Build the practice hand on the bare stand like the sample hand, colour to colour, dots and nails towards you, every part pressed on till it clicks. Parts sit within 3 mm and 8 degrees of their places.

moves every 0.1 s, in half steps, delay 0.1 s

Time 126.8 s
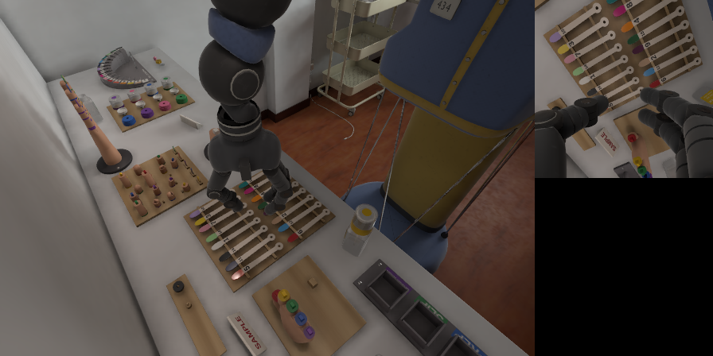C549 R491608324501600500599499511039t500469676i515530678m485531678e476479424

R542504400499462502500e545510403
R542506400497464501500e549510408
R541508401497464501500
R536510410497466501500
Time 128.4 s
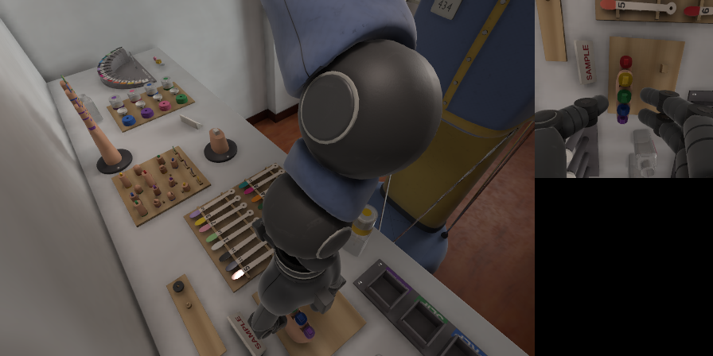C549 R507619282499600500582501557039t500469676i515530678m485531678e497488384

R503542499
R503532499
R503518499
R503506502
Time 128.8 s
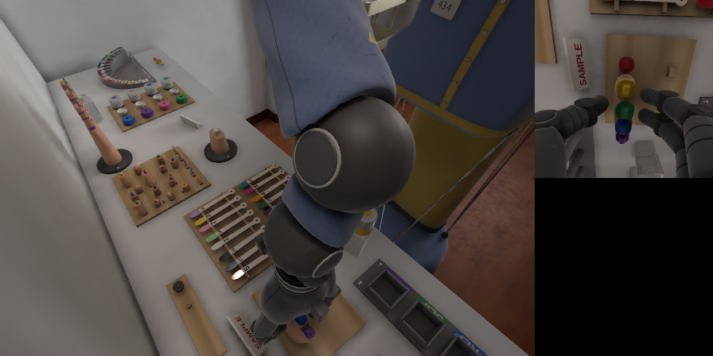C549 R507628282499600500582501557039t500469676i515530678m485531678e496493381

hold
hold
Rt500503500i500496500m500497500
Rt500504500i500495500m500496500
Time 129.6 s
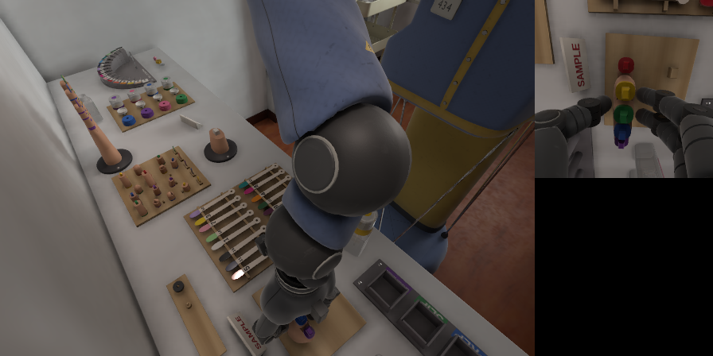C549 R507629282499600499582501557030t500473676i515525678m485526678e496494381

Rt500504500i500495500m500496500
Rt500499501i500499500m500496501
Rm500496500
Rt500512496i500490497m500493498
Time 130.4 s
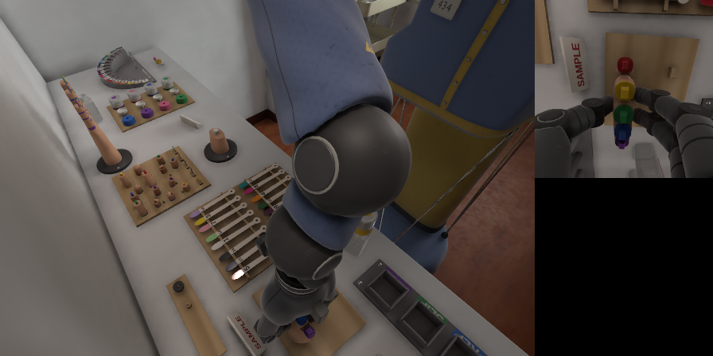C549 R507629282499600499582501557020t500478676i515519678m485521677e496494381

R502476501
R498470508
R495466520
R486466545
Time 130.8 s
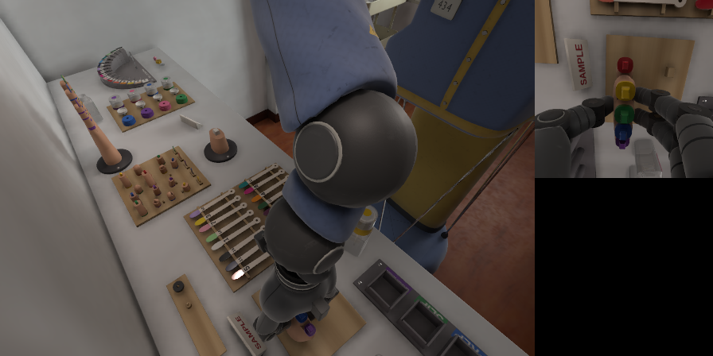C549 R507626283499600499582501557019t500478676i515519678m485521677e496492383

R475468567
R470470584e462468570
R466472594e461466579
R466472594501498498500e462472582
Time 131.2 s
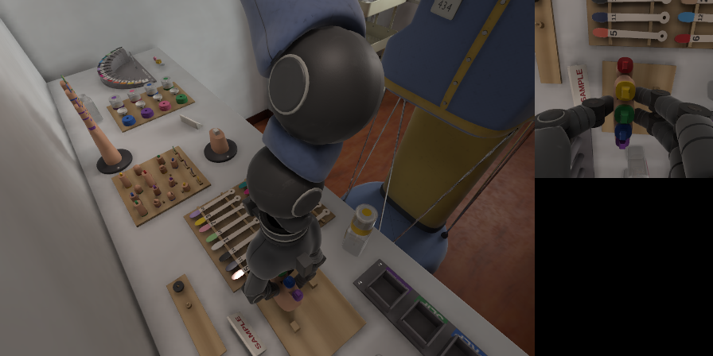C549 R502620296499600499582502557019t500478676i515519678m485521677e489485395

R466476594e462478582
R465476593e466478582
R466478594e471480582
R466478594e472482583
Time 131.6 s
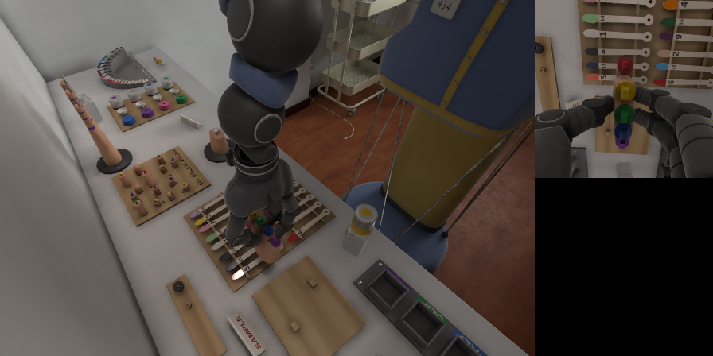C549 R493615317499600499582501558019t500478676i515519678m485521677e480478415

R466478594e476484585
R466480594502498501500e478486586
R465480596e481486588
R465480596e485488590
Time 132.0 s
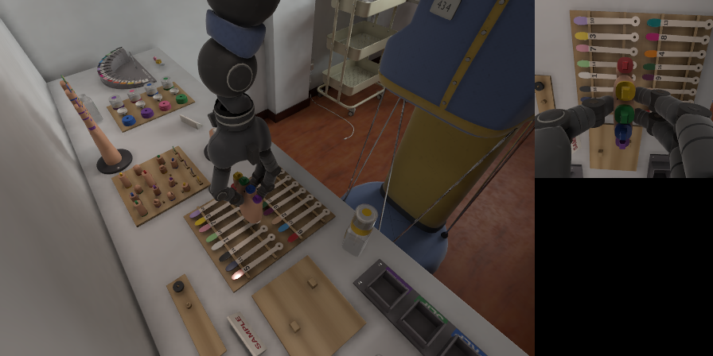C549 R485611338499600499581502558019t500478676i515519678m485521677e475473435

R466484594e487490590
R466484594e486498591
R466484594e475524603
R466486594e478530605
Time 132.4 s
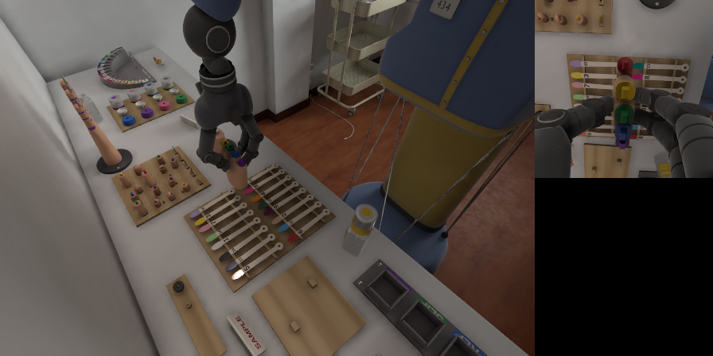C549 R477608359499600499581502559019t500478676i515519678m485521677e471470457

R465488596503498499500e486524603
R466486594e484536607
R468490595e489538607
R465494596e500526604
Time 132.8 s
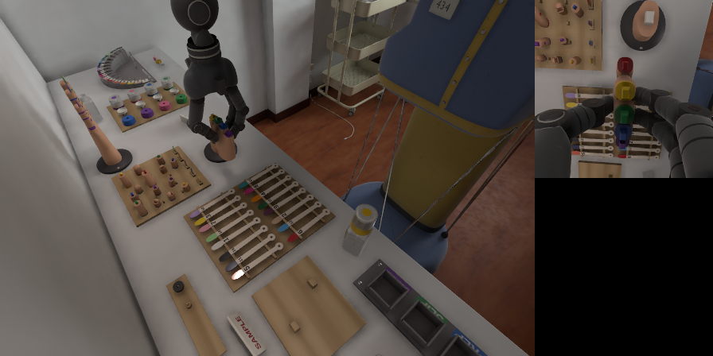C549 R469605380499600499580501559019t500478676i515519678m485521677e467477481

R466496594e509516596
R469500586502498501500e511516585
R473506575e509518572
R483512550e503518546
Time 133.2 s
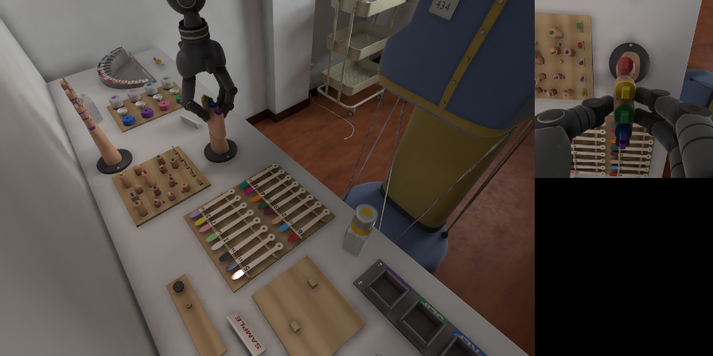C549 R461606401499600499580501560019t500478676i515519678m485521677e469481503

R493516528e499516522
R498508511e498510508
Re498504503
hold
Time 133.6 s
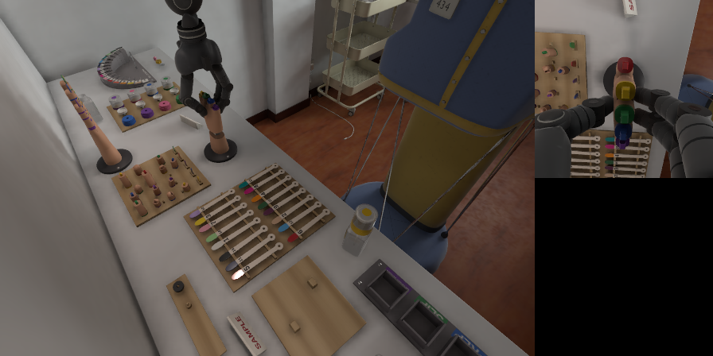C549 R457609409499600500580501560019t500478676i515519678m485521677e469484509

hold
R504500498501502498500
R502504497504504498500
R502504497
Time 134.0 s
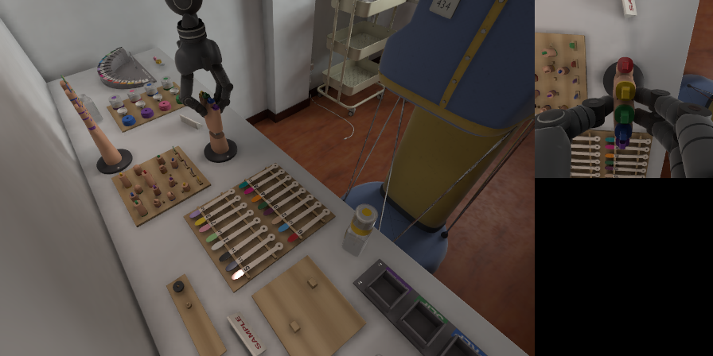C549 R458609409500600500580500560019t500478676i515519678m485521677e469484509

R504502498
R504504500
R502506501
R503502499
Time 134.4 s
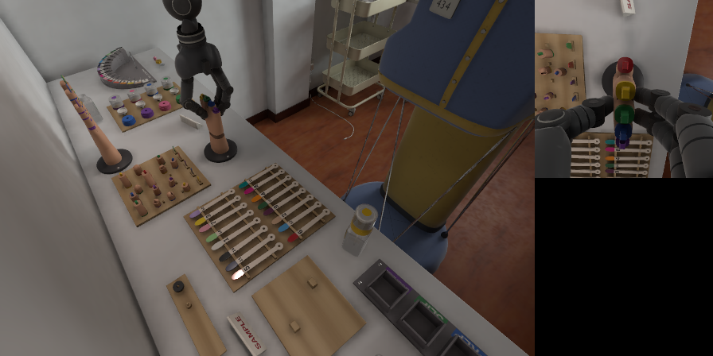C549 R458611408500600501581499559019t500478676i515519678m485521677e468485507

R503498499
hold
hold
R503502499t500532484m500475489
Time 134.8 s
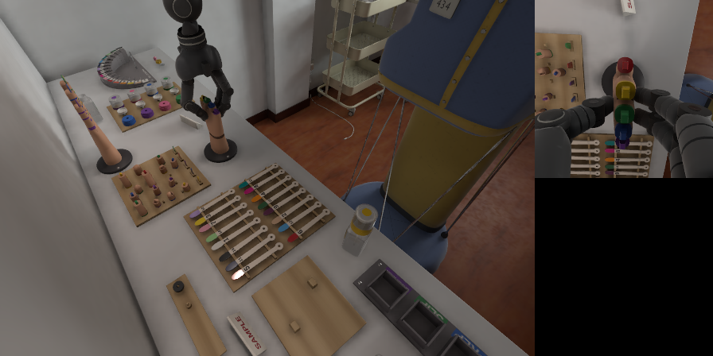C549 R458612408500600501581499559019t500478676i515519678m485521677e468485507

R503510499
R503516499
R503518499
R503522499
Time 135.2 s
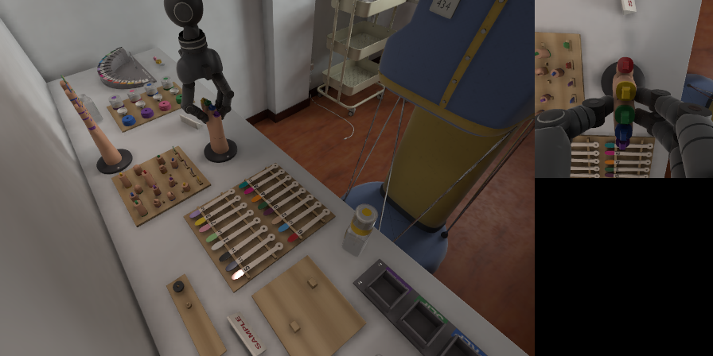C549 R458614408500600501581499559019t500479675i515520678m485521677e467486507

R503528499t500532484i500473488e488534505
Re487540506
R502526501
Re491530504
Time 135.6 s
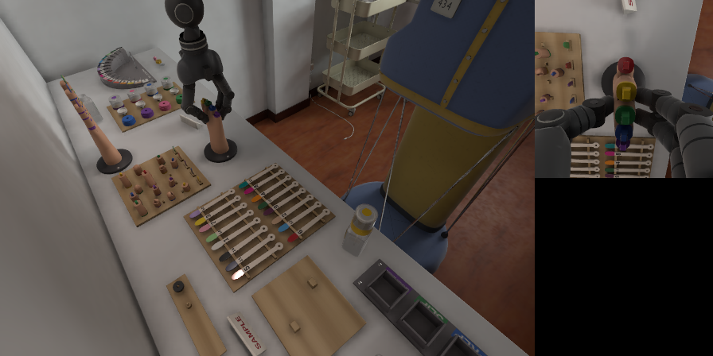C549 R458614408500600501581499559019t500479675i515520677m485521677e466489507

hold
hold
hold
R503516502
R503508502
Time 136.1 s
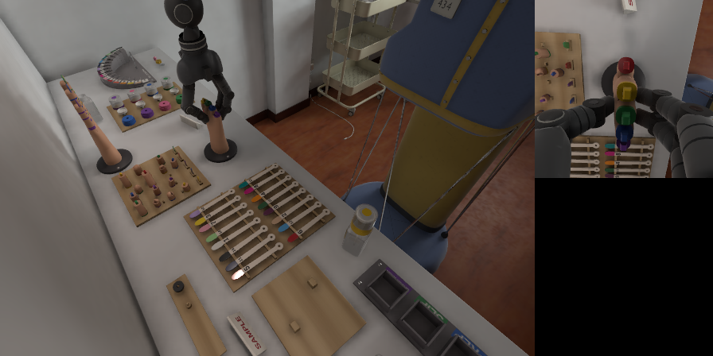C549 R457614408500600501581499559019t500479675i515520677m485521677e466491507

R504500500
R504492500500500500500
R504492500
R504492500
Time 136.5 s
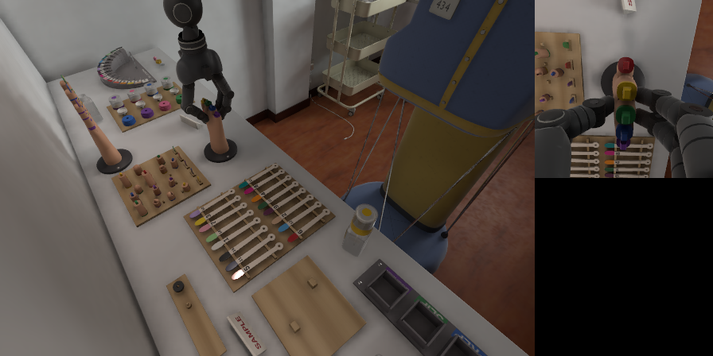C549 R457614408501600501581498559019t500479675i515520677m485521677e466491508

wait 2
R503496499t500517493i500486495m500487496
Rt500501500i500500501m500500501
Rt500499500i500501500m500501500
Rt500498500i500502500m500502500
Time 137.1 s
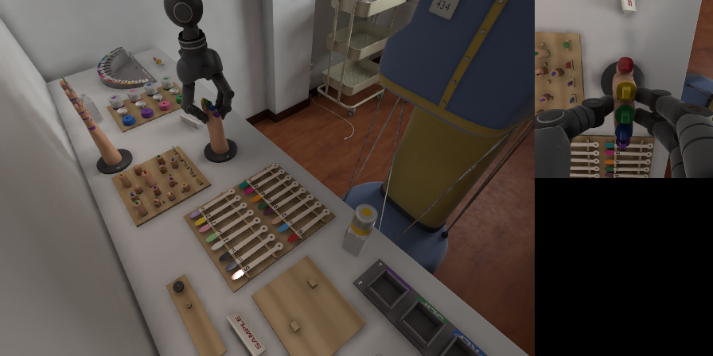C549 R458614408501600501581499559022t500477676i515521678m485522678e466491508

R502486501t500497499i500503499m500503499
R503470499i500503499m500504499
R503456499t500498500i500504500m500502500e509480508
R503448499t500502501i500498500m500497501e512474507
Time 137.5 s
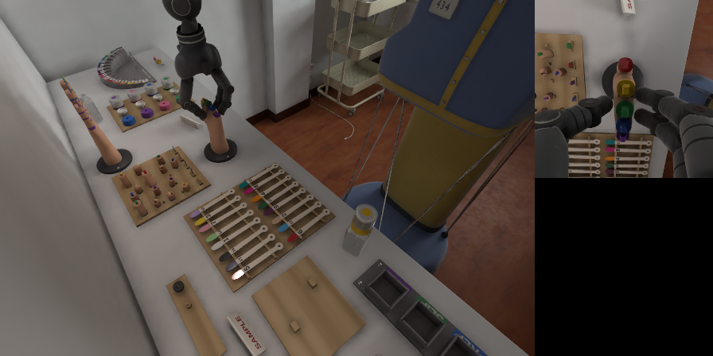C549 R458610408501600501581499559028t500474675i515524677m485526677e467490509

R503444499t500502501m500497501e513476510
R504442498t500503501m500496501e512478507
R499436497t500506498i500495499m500495498e513476505
R491438492t500501501i500499501m500498500e511476497
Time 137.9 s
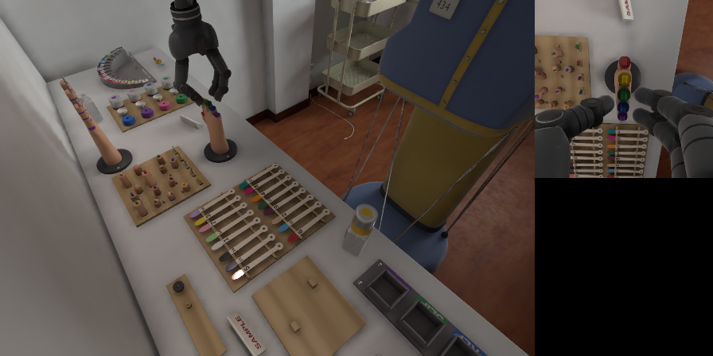C549 R458598408501600501581499559023t500476676i515522677m485522678e470484511

R465472473502498501500t500507498i500495499m500494498e496488467
R437514454504494500500t500498501i500501501m500501501e479502432
R425540445506488501500e473512415
R426548448508486502500e474516413
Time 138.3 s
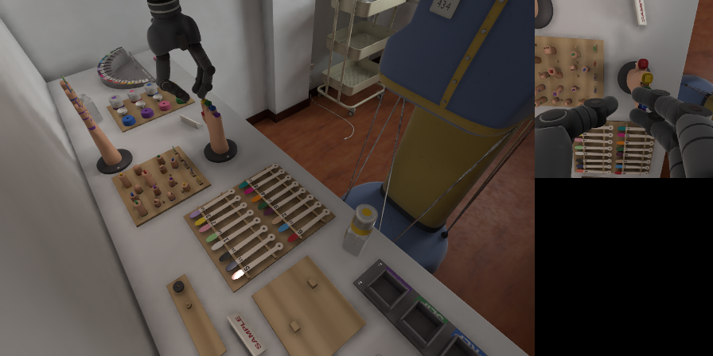C549 R447595401501600503579497561017t500480676i515520678m485519677e469480503

R431550451507484504500e475520412
R433552452507482504500e477524408
R433554452507482504500e481528406
R433556452508482507500e483530405
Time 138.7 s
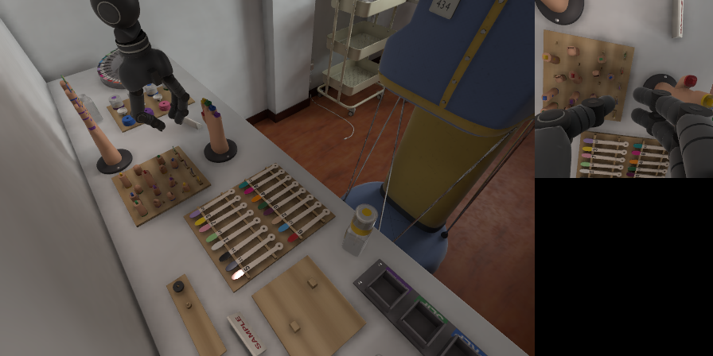C549 R432607391499600509571494570021t500477676i515521678m485521678e464483483

R434558455508482507500e486534404
R438560455508482507500
R444560461508482507500
R453554466507482508500
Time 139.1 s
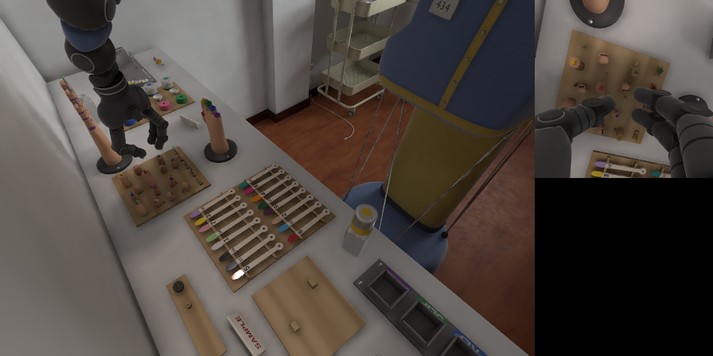C549 R417620381495599515561491579021t500477676i515521678m485521678e462490462

R469542477505484507500
R485528489504488505500
R496512495
R501502498
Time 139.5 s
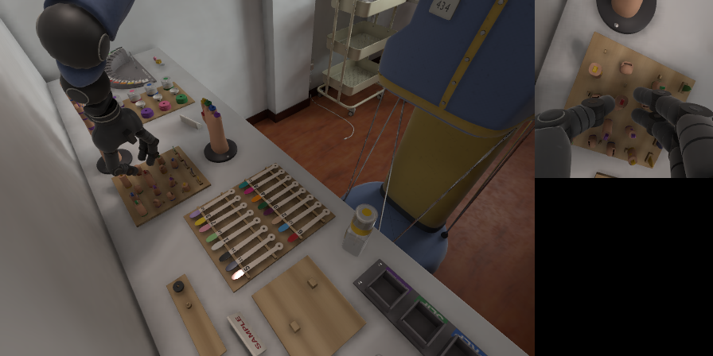C549 R411629376491598519553489584021t500477676i515521678m485521678e461495450

hold
hold
R502506501
R501518503499498502500
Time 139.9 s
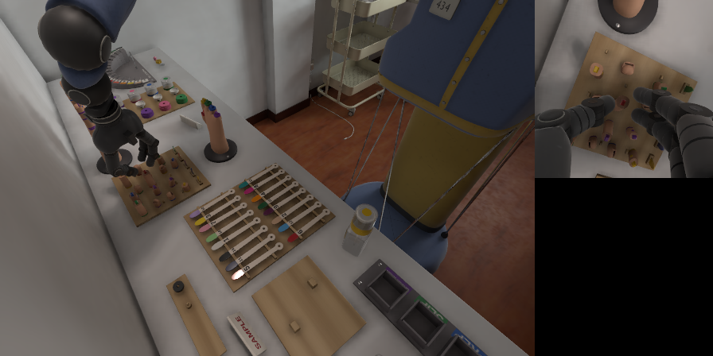C549 R411629376490598518553490584021t500477676i515521678m485521678e461496449

R501528503
R502530501
R503520499
R503510499e493524496
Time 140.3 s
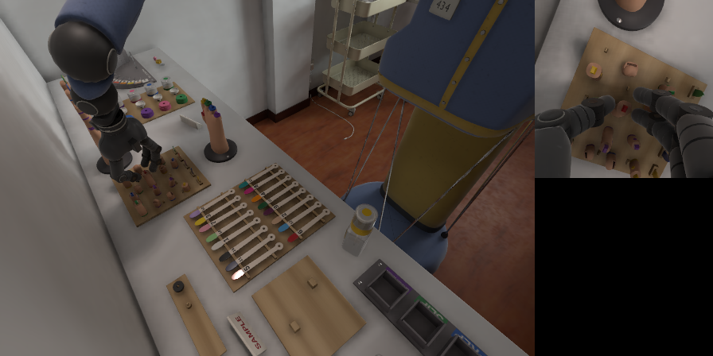C549 R410635377490598518552490585021t500477676i515521678m485521678e460499449

R504504500e494520499
Re495516497
R503496499
Rt500504500i500495500m500496500
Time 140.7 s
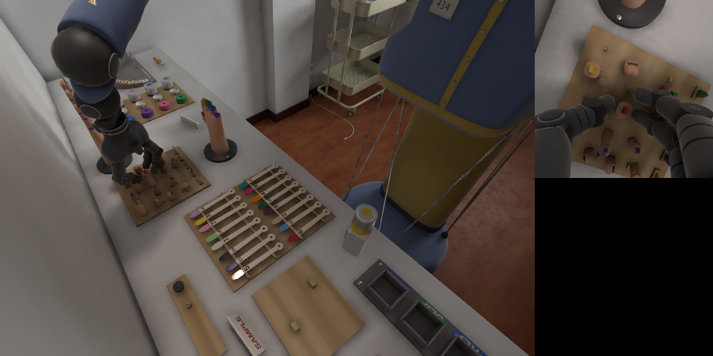C549 R410637377490598518552490585021t500477676i515521678m485521678e459502450

Rt500505500m500495500
Rt500505500i500494500m500495500
R503496499t500502500i500494500m500499500
Rt500499500i500494500
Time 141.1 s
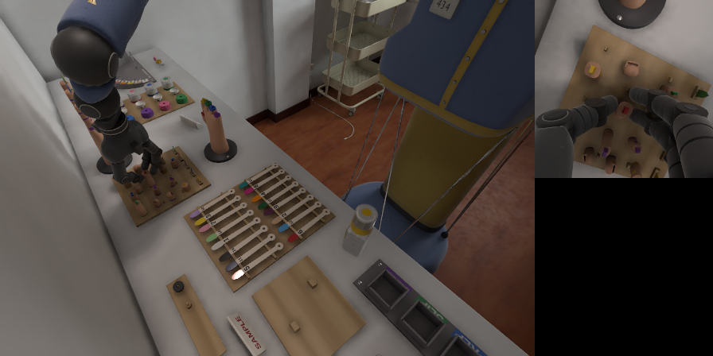C549 R410637377489598518552490585013t500481677i515516678m485518679e459502450

Ri500494500
Ri500494500
Rt500504499i500499499m500497499
Rt500506498i500499498m500496498
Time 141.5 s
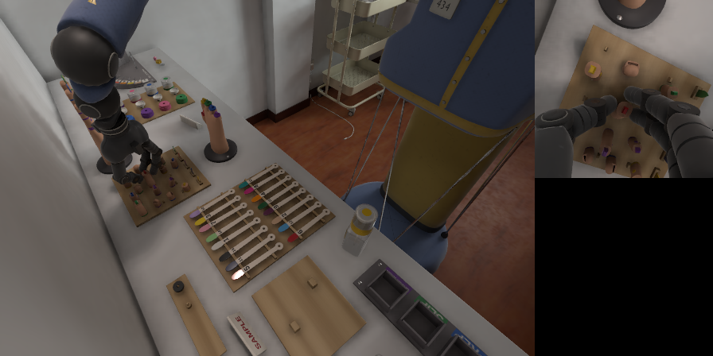C549 R410637377489598518552490585011t500480677i515509678m485518678e459502450

hold
Rt500504499m500495499
hold
hold
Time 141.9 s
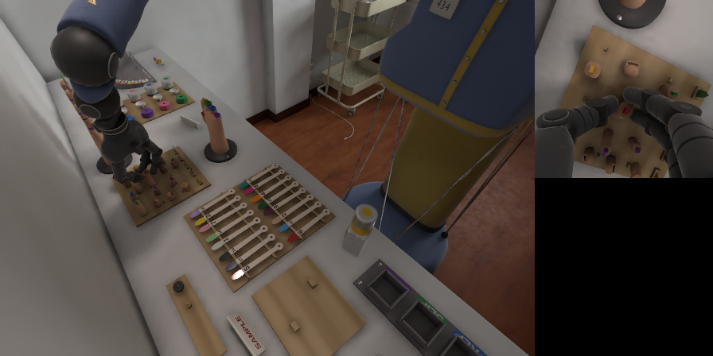C549 R410637377489598518552490585008t500482676i515508677m485518678e459502450

R503492499
R503486499
R503484499
R503486499
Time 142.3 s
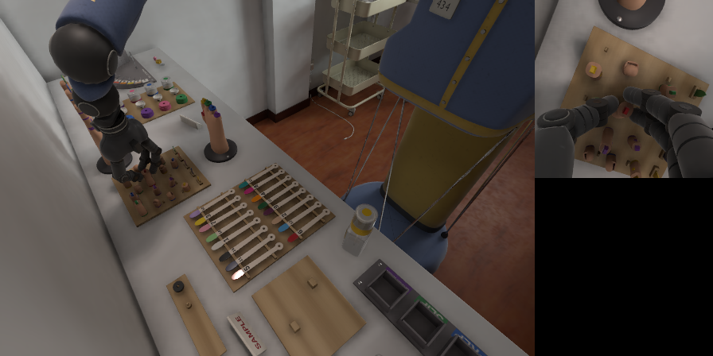C549 R410635377489598518552490585008t500482677i515508677m485518679e460501450

hold
hold
R502496501
hold
R503496499
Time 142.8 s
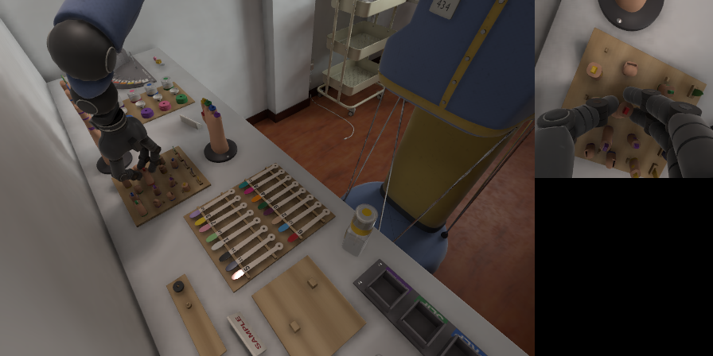C549 R410634377489598518552490585008t500482677i515508677m485518679e460500450

hold
R503490499t500511496i500494498m500489496
R503478499t500522490i500485494m500480492
R506458501t500532482i500478489m500471486
R507440504501500498500i500484491m500469485
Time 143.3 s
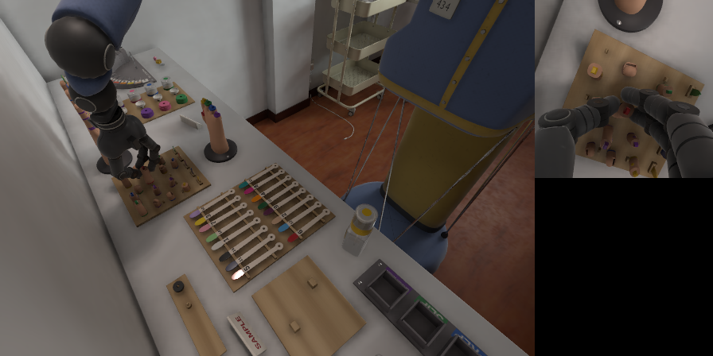C549 R410632377489598518552490585003t500485676i515503675m485518679e460499451

R510420510t500529484i500487493m500467484
R517408519504498498500
R526404527504496498500t500528485i500489494e518444524
R531404534502496497500e519444534
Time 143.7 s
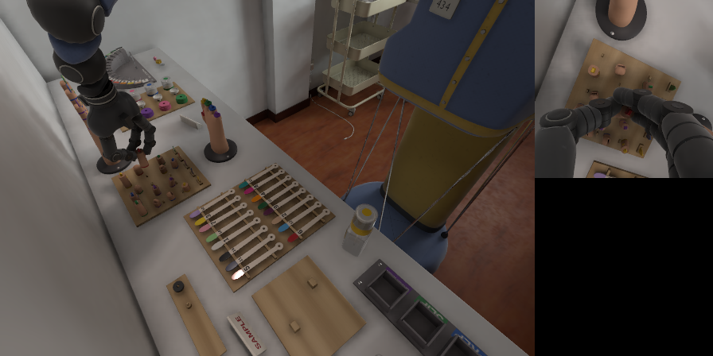C549 R412617379490598519552489585000t500487675i515496672m485519679e462490455

R536408542503498495500e518450541
R540414546503498495500e527438534
R544418551506496494500e537426533
R550424557506496494500e531440541
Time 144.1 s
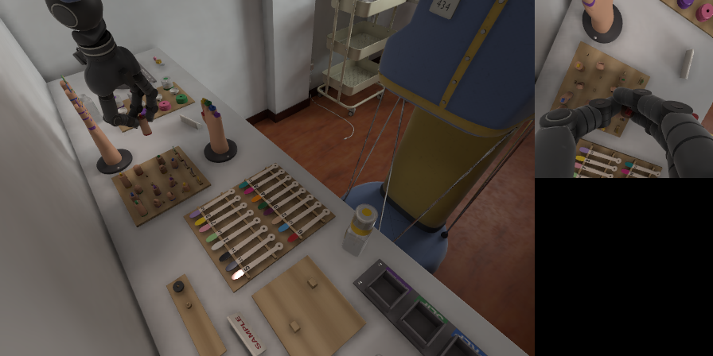C549 R419597388492598519549487586000t500487675i515496672m485519679e468476465

R554432562506496494500e528452551
R556440567504496493500e539440548
R557454573504496493500e538446550
R562468573506496494500e525470556
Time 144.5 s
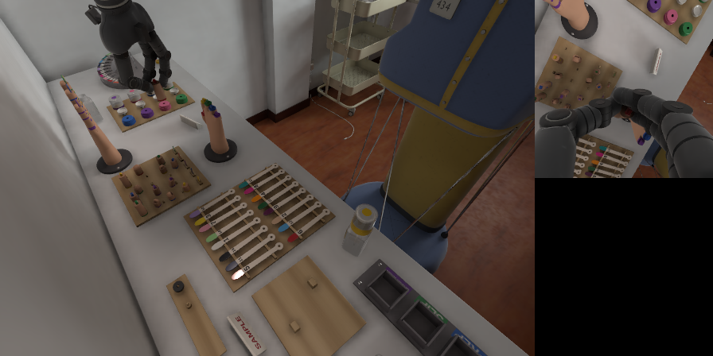C549 R430583402495597522545483587000t500487675i515496672m485519679e476461477

R562498573507496492500e509496556
R553536563507496492500e495516545
R539564548506496494500e481532528
R523578525503498495500t500527485m500466483e473542507
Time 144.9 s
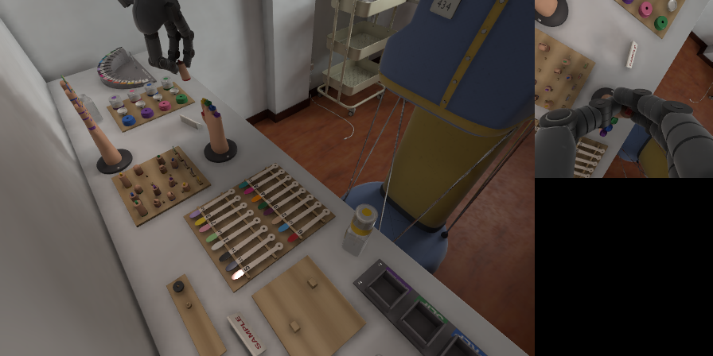C549 R443583417498597525542478588000t500487675i515496672m485519679e480458490

R511578509502498497500
R508574502
R504560500e468554500
R503540499
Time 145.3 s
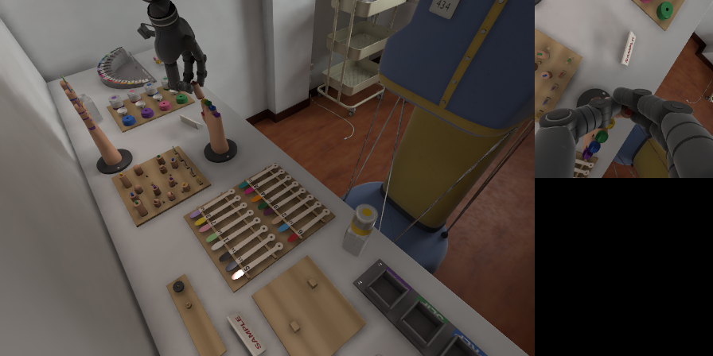C549 R445600421500596527539475588000t500487675i515496672m485519679e474467490

R503524499
R503508499
hold
hold
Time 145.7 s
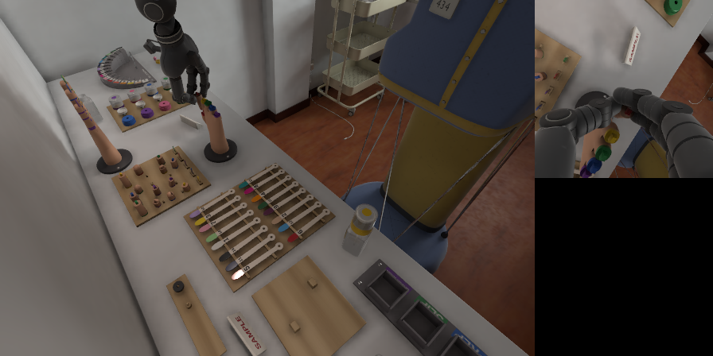C549 R445607421500596527540475588000t500487675i515496672m485519679e471472490

hold
R504500498499506502500
R506502494500510504500
R507502495
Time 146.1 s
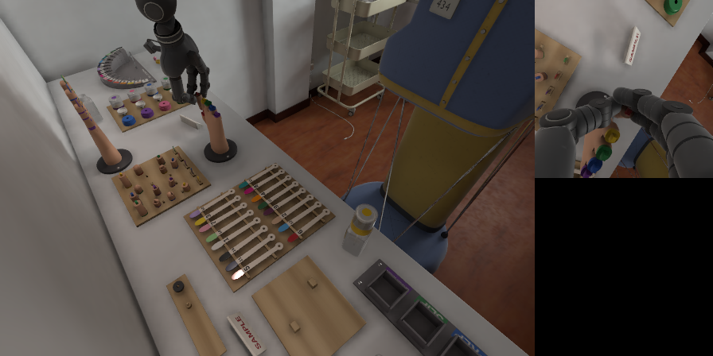C549 R445607421500596526541476588000t500487675i515496672m485519679e471472491

R506500497
R503500499
R503502499t500527486m500465482
R503506499500494500500
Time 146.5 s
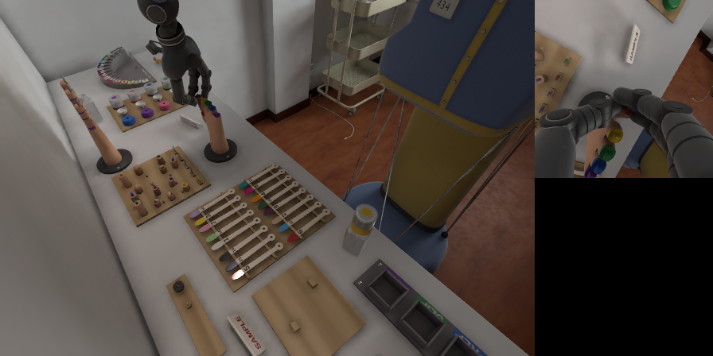C549 R446608420499596527544476587000t500487675i515496672m485519679e470473490

R504508498500490500500
R503510499500504500500
R504514500500520500500
R504516500500504500500
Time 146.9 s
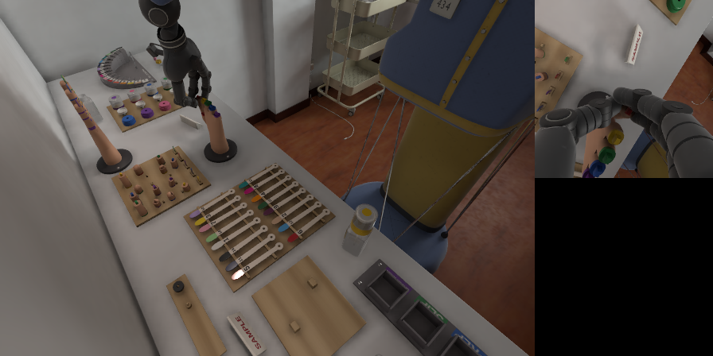C549 R446609420499596527542476587000t500487675i515496672m485519678e470474489

R505518499500482500500t500529483m500469486
R505520499502490501500
R505520499502506501500
R505516499500508500500
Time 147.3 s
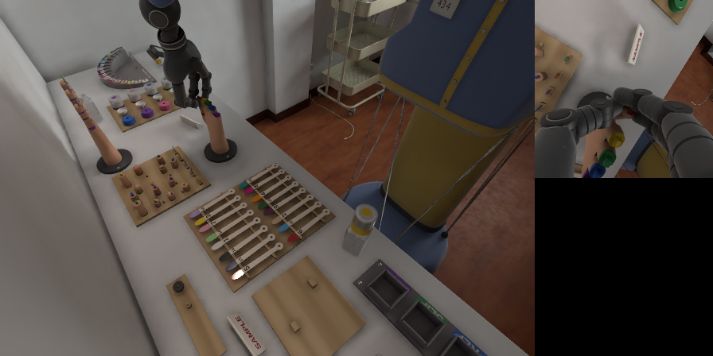C549 R446610420499596527541476588000t500489673i515497672m485521678e469475489

hold
R506510501
hold
hold
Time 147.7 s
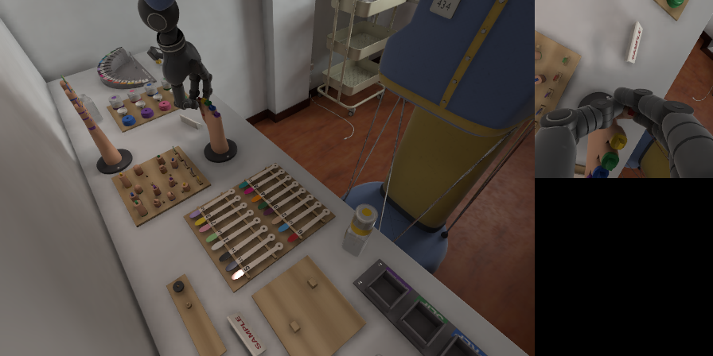C549 R446611420500596527544476587000t500489673i515497672m485522678e469475489

hold
R505510499
hold
Rt500520490i500491495m500474491
R504504498t500507497i500497499m500491498e500500493
R504498498t500499500i500501500m500501500e500498496
R504498500t500498500i500502500m500501500
